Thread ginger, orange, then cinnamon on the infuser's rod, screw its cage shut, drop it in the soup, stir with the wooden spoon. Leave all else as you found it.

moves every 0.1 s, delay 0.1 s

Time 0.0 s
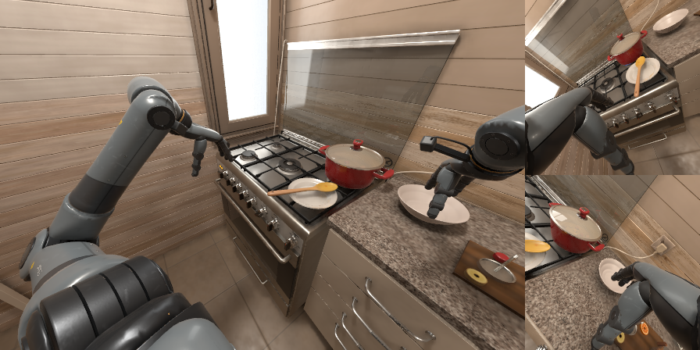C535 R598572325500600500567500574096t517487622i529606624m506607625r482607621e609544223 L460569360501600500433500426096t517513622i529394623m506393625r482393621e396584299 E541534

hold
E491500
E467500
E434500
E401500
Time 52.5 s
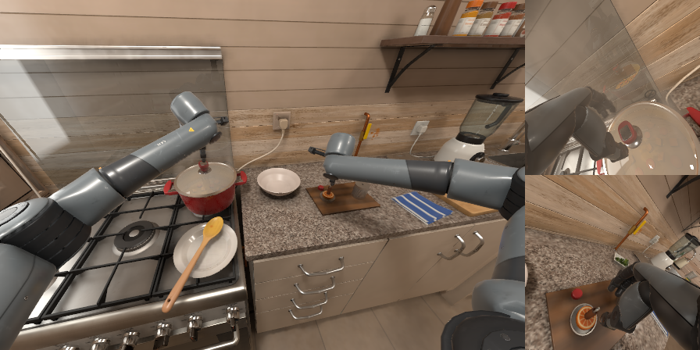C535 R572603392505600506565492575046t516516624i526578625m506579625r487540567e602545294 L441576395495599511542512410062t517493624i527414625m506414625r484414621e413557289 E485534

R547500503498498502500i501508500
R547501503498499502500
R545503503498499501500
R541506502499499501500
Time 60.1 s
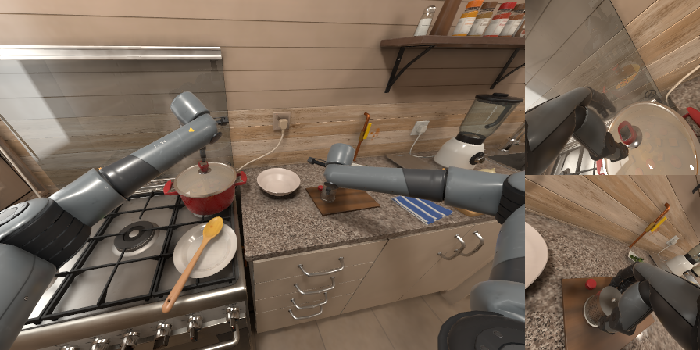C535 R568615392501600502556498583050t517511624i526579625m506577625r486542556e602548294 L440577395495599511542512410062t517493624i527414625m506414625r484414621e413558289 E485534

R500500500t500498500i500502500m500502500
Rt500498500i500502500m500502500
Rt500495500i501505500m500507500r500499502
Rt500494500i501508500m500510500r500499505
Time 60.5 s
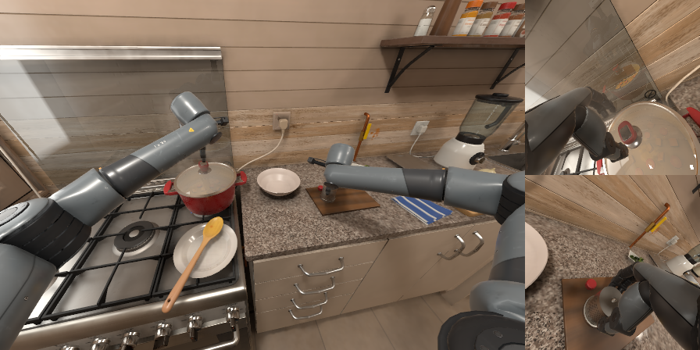C535 R568615392501600502556498583055t517509624i527582625m506580625r486542556e602548294 L440577395495599511542512410062t517493624i527414625m506414625r484414621e413558289 E485534

Rt500496500r500499505
Rr500499506
Rr500499505
Rr500499504
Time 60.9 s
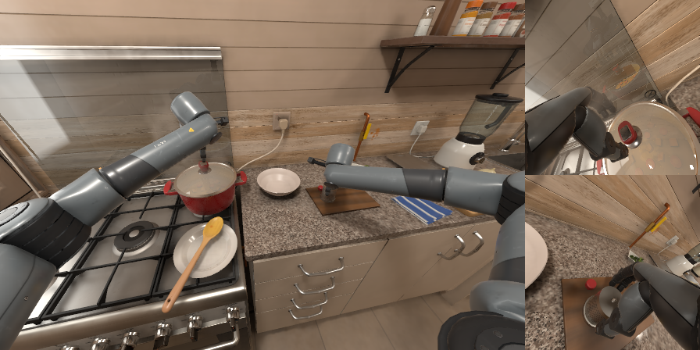C535 R568615392501600502556498583068t517504624i527589625m506589625r487541563e602548294 L440577395495599511542512410062t517493624i527414625m506414625r484414621e413558289 E485534

hold
Rr500500501
hold
R500498500
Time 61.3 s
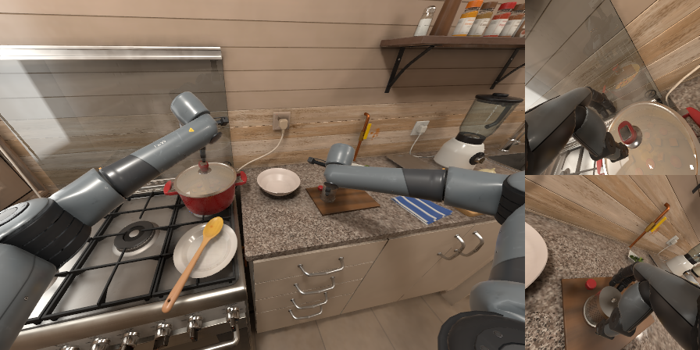C535 R568615392501600502556498583068t517504624i527589625m506589625r487540566e602548294 L440577395495599511542512410062t517493624i527414625m506414625r484414621e413558289 E485534

R500488499
R500477500500499500500t500503500i500498500m500497500
R499472501500494500500t500508500i499492500m500492500
R499474502500489500500t500512500i499489500m500488500
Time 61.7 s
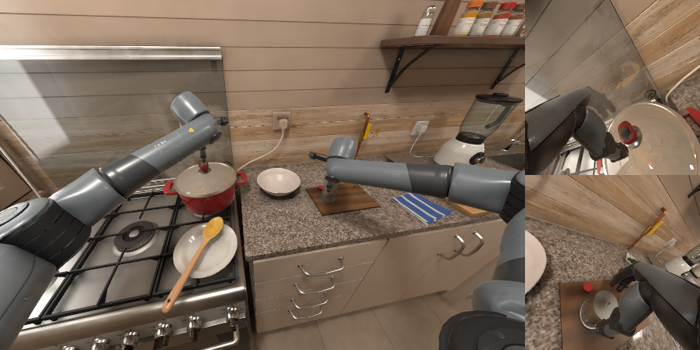C535 R568608392501600502555498584065t517506624i527588625m506588625r487540566e602547293 L440577395495599511542512410062t517493624i527414625m506414625r484414621e413558289 E485534

R500484503500485500500t500511500i499489500m500489500
R500495504499483500500t500502500i500499500m500498499
R500500505500482500500t500506500i500497500m500497499r500500499
R499500505500482500500t500502500i500497500r500500501e502495495
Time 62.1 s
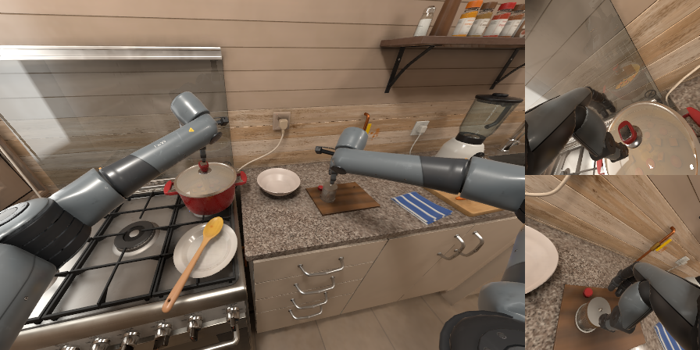C535 R568603393501600501534498594046t517515624i526578625m506578625r487540566e604544290 L440577395495599511542512410062t517493624i527414625m506414625r484414621e413558289 E485534

R499500504500482501500t500499500i500499500m500500501r500500501
R500499504500482501500t500504500i500497500m500497500r500501500
R500500504500482500500t500501500i500499500m500499500r500501500
R500500504500482500500t500505499i500496499m500498499r500500499
